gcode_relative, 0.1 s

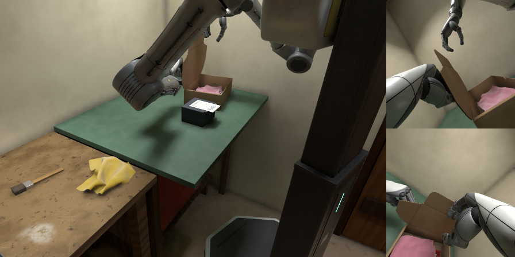R 572 -160 1125, 20 6 -98, 93 30 21, 43, tips 14 22 134, 25 80 135, 7 82 135, -11 82 131. L 605 -4 972, 37 -65 -67, -33 58 -74, 0, tips 18 -45 135, 18 -55 136, 7 -48 70, -11 -46 62. Base. Camera -305 725 1350, 65 -58 -50, -65 -76 3

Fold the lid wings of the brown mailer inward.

T1 G91 G1 X3.7 Y5.0 Z7.6 A0.0 B-0.4 C0.9 S43.7
T1 M100 (thumb) 0.5 -1.0 -0.3
T1 M100 (middle) 0.0 1.2 0.6
T2 G91 G1 X0.0 Y0.0 Z0.0 A0.0 B0.0 C0.0 S0.2
T2 M100 (thumb) -1.0 -3.0 -1.0
T2 M100 (index) -0.1 1.9 -1.0
